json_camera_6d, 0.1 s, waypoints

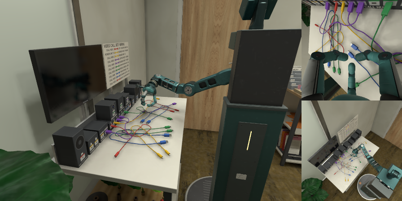R -38 37 1147, -27 94 -21, 39 31 87, 21, tips 0 -19 136, 16 9 136, -16 9 136. Base. Camera 535, -1 -94 -35
{"arm": {"position": [-0.038, 0.037, 1.147], "rotation": [-0.881, -0.156, 0.447, 0.387, 0.309, 0.869], "gripper": 0.021, "thumb": [0.000, -0.019, 0.136], "index": [0.016, 0.009, 0.136], "middle": [-0.016, 0.009, 0.136]}, "base": [0.000, 0.000, 0.000]}

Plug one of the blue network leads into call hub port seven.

{"arm": {"position": [-0.042, 0.044, 1.135], "rotation": [-0.906, -0.140, 0.400, 0.344, 0.305, 0.888], "gripper": 0.020, "thumb": [0.000, -0.018, 0.136], "index": [0.017, 0.009, 0.136], "middle": [-0.016, 0.009, 0.136]}, "base": [0.000, 0.000, 0.000]}
